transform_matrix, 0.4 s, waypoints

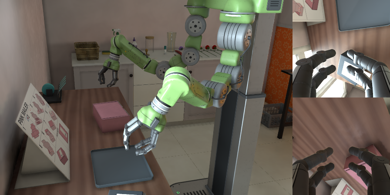R 559 -344 955, 33 7 -94, -79 56 -24, 30, tips 18 -23 146, 18 23 146, -18 23 147, -18 -23 147. L 566 463 1003, 51 -9 -85, -85 12 -52, 22, tips 19 19 146, 18 -19 146, -18 -19 146, -18 19 146. Base. Camera 731 1234 1475, -24 -90 -36, -97 25 2
right matrix: -0.512 -0.792 0.331 0.559 -0.824 0.562 0.069 -0.344 -0.241 -0.237 -0.941 0.955; gripper: 0.030; thumb: 0.018 -0.023 0.146; index: 0.018 0.023 0.146; middle: -0.018 0.023 0.147; ring: -0.018 -0.023 0.147
left matrix: -0.147 -0.847 0.512 0.566 -0.989 0.117 -0.091 0.463 0.017 -0.519 -0.854 1.003; gripper: 0.022; thumb: 0.019 0.019 0.146; index: 0.018 -0.019 0.146; middle: -0.018 -0.019 0.146; ring: -0.018 0.019 0.146
base: 0.000 0.000 0.000

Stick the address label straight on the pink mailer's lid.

right matrix: -0.513 -0.792 0.331 0.558 -0.824 0.562 0.069 -0.344 -0.241 -0.237 -0.941 0.955
left matrix: -0.263 -0.803 0.535 0.551 -0.965 0.213 -0.154 0.559 0.010 -0.556 -0.831 1.011; thumb: 0.019 0.019 0.147
